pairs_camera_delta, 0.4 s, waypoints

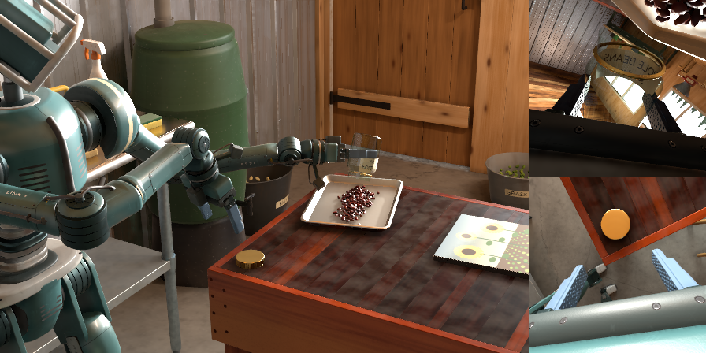R -91 92 1769, 27 76 59, 70 26 -66, 91. L 272 -57 2166, 99 4 10, -10 -2 99, 73. Camera 903, -3 -92 -39

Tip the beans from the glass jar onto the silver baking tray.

R: position x=+0 y=+0 z=+0 rotation rx=+0.3 ry=+0.1 rz=-0.5 | L: position x=-2 y=-7 z=-5 rotation rx=+2.3 ry=+0.6 rz=-1.5 grip=-10
